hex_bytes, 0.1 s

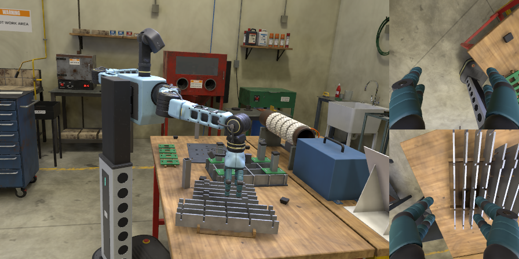R 152 442 944, 0 100 0, 7 0 100, 74, tips 19 -45 131, 19 45 131, -19 45 131, -19 -45 131. L -357 386 2136, 0 100 0, 85 0 -52, 112, tips 19 66 131, 19 -66 131, -19 -66 131, -19 66 131. Base. Camera 619, 1 25 97, 100 -6 0

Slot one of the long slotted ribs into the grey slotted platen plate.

7F87FE8258008008006B18008198008007EE8008007EE800800812800800800800800800800000800800800800800800800800800800800800800800800
